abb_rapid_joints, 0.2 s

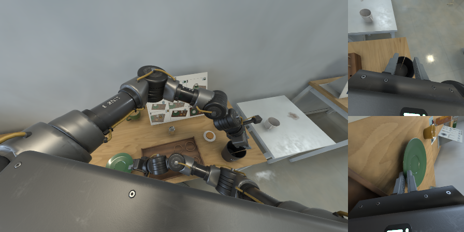R joints 23 -5 -81 87 -31 -33 -63, 214 269 881, -10 80 -59, -7 59 80, 8. L joints 80 -12 -101 88 -35 -14 -89, 401 -276 1056, 2 -71 -71, -100 -2 0, 40. Torso joints 879. Base. Head 11 54. Camera 121 14 1565, 57 12 -81, 20 -98 0
T_ROB_R: MoveAbsJ [22.9,-4.6,-80.9,87.4,-31.3,-32.7,-62.7], vmax, fine, tool0;
T_ROB_R: g_MoveTo 8.3;
T_ROB_L: MoveAbsJ [80.4,-11.6,-100.8,87.9,-35.0,-14.2,-88.8], vmax, fine, tool0;
T_ROB_L: g_MoveTo 39.9;
Set_torso [879.4];
Set_base [0.0,0.0,0.0];
Set_head [11.4,54.4];

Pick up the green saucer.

T_ROB_R: MoveAbsJ [22.7,-4.3,-80.8,87.8,-31.0,-31.8,-63.1], vmax, fine, tool0;
T_ROB_R: g_MoveTo 0.5;
Set_head [11.3,54.4];
